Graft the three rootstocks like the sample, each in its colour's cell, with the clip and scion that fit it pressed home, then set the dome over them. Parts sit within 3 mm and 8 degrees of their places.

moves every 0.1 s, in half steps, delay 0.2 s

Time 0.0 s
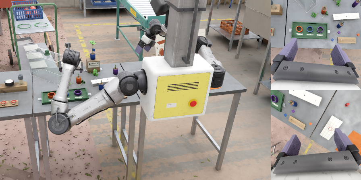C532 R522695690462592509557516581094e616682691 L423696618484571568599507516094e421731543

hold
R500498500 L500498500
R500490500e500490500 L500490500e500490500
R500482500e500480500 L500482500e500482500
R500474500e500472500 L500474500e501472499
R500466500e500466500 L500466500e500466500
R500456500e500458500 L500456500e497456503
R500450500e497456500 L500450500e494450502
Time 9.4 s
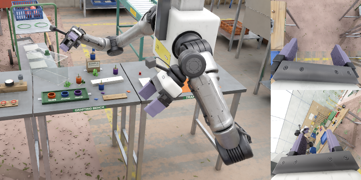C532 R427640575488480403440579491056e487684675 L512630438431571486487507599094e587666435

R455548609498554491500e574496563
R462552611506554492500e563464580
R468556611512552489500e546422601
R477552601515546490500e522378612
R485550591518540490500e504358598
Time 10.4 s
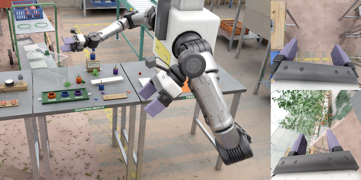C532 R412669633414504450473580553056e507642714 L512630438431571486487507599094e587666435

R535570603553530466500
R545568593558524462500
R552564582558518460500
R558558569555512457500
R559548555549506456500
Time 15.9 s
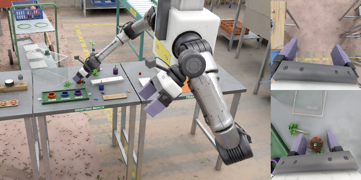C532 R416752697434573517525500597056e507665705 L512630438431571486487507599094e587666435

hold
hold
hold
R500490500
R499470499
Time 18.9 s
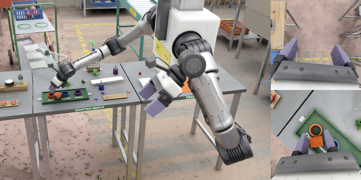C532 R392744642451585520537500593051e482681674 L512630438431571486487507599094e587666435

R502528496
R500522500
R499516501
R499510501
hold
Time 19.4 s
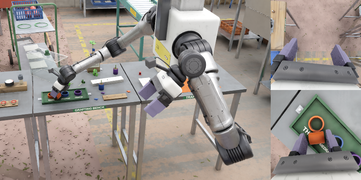C532 R393750641453586518536500593052e482683671 L512630438431571486487507599094e587666435

R500502500
hold
hold
hold
hold
R501498501
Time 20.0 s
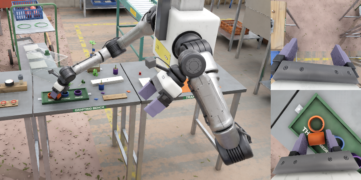C532 R393751641453586518536500593052e482683671 L512630438431571486487507599094e587666435

hold
hold
hold
R500500500500498500486
hold
hold
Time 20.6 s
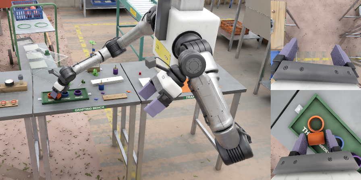C532 R393751641453586517535500594052e482683671 L512630438431571486487507599094e587666435

hold
hold
hold
R500498500500502500496
R501480504
R505460512500506497500
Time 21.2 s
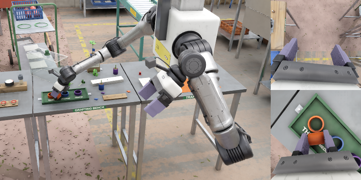C532 R393751641453586518535500594041e482683671 L512630438431571486487507599094e587666435

R511446530500514497500
R516440548499524499500
R529438565497536497500
R541438576498548494500
R556450573496556493500
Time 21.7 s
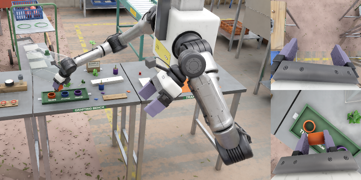C532 R398736651458587525552500586041e485678681 L512630438431571486487507599094e587666435

R568468565495560494500
R576482556495564494500
R579488550493564495500
R579492545493564495500
R577496542493560495500
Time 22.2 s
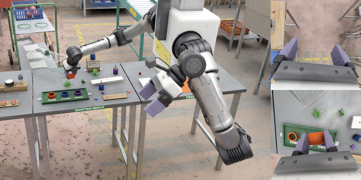C532 R416727668481591537590501544041e494673693 L512630438431571486487507599094e587666435

R563500532495550497500e538500522
R552502523496540498500
R554502522494540500500
R561502526494546500500
R573506531494554500500
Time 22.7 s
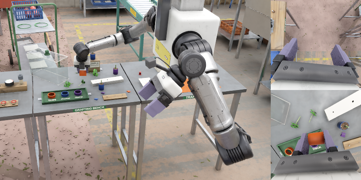C532 R434727677500593536600500499041e504672700 L512630438431571486487507599094e587666435

R582510529493560501500
R585512526493562504500e566490527
R586518522493562504500e572496521
R588528515494562502500e576504513
R583536506494556502500
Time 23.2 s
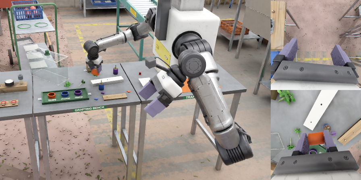C532 R456730684516596525584500446041e521669707 L512630438431571486487507599094e587666435

R565538495497542503500
R547536490499528501500
R539540484499522501500
R541546483497520503500
R535542485500516503500
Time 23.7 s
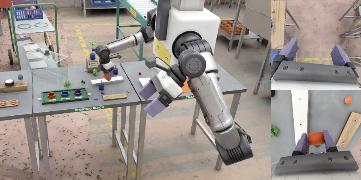C532 R473740683521597515558500419041e536674705 L512630438431571486487507599094e587666435

R523532490500512503500
R512528495500508500500
R507528496500504500500
R503528497500502500500
R501526499
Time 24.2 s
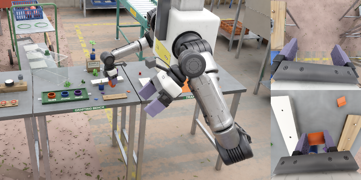C532 R479750680521597512549500413041e541678702 L512630438431571486487507599094e587666435

R500516500
hold
hold
R500500500500500500513
hold
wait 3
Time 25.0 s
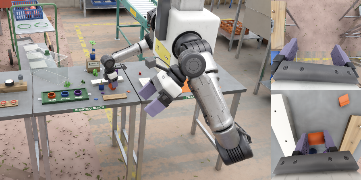C532 R479753680521597512549500413041e541680700 L512630438431571486487507599094e587666435

hold
R500496500
R499480499
R496462498499498501500
R493456498498488504500
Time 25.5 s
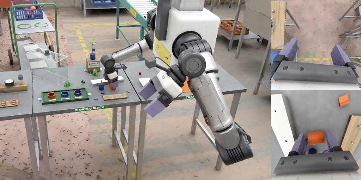C532 R479753680522597512549500413054e541679701 L512630438431571486487507599094e587666435

R493462498497476505500
R494474500493460507500
R496486501491446508500e504464523
R497492500490442509500
R496494498490442509500
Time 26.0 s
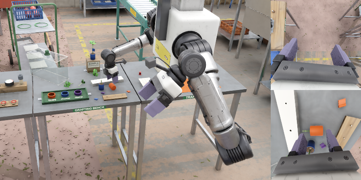C532 R477743680514598512568500427054e542671707 L512630438431571486487507599094e587666435

R497494500488442508500
R497494500487442506500
R497496500486442505500
R499496499486442502500
R499494499484442500500e483460517
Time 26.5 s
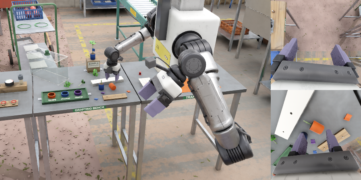C532 R477741679501600505597500475054e540659713 L512631438431571486487507599094e587666435

R499494499486442499500
R501494499485442498500
R501494499486444496500
R501496499489456496500
R501496499493468498500
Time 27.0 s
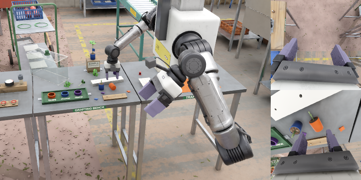C532 R477740679503600491595500530054e533648718 L512630438431571486487507599094e587666435

R500498500496482498500
hold
R500500500
hold
hold
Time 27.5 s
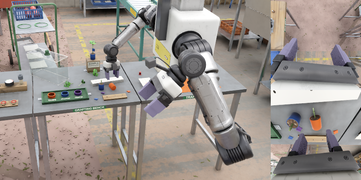C532 R477739679507599487587500549054e530645718 L512630438431571486487507599094e587666435

hold
R498518504492500494500
R498536507482500489500
R497542508478502487500
R498542510478502487500
R497542508477500489500
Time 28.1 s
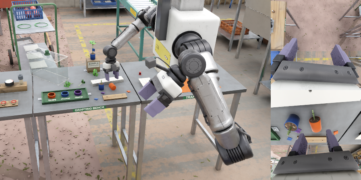C532 R476744680512597479588500548054e530651716 L512630438431571486487507599094e587666435

R497542508477500489500
R498536507481500490500
R497528505485500492500
R498520504490500495500
R499512501495500497500
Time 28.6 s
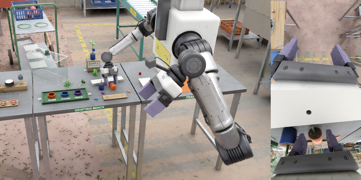C532 R476755682522589460588500548054e530665710 L512630438431571485487507599094e587666435

hold
hold
R500500503
hold
R500500500500500500478
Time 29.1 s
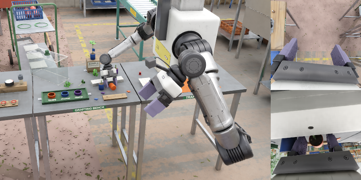C532 R475758683524587456588500548054e529668709 L512630438431571486487507599094e587666435

hold
hold
hold
hold
hold
hold
